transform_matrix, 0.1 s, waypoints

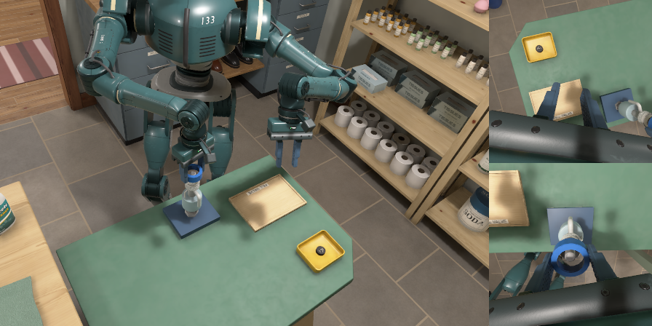R 495 62 206, 1 0 -100, 75 -66 0, 52. L 496 313 284, 37 7 -93, 17 -99 -1, 34. Base. Camera 1240 127 1038, -69 7 -72, -2 99 11
right matrix: 0.664 0.747 0.007 0.495 0.747 -0.664 0.004 0.062 0.007 0.002 -1.000 0.206; gripper: 0.052
left matrix: 0.913 0.169 0.371 0.496 0.155 -0.986 0.069 0.313 0.378 -0.006 -0.926 0.284; gripper: 0.034
base: 0.000 0.000 0.000

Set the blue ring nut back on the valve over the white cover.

right matrix: 0.668 0.744 0.009 0.496 0.744 -0.668 0.005 0.062 0.010 0.003 -1.000 0.192; gripper: 0.043
left matrix: 0.913 0.169 0.372 0.496 0.155 -0.986 0.069 0.313 0.378 -0.005 -0.926 0.284
base: 0.000 0.000 -0.001
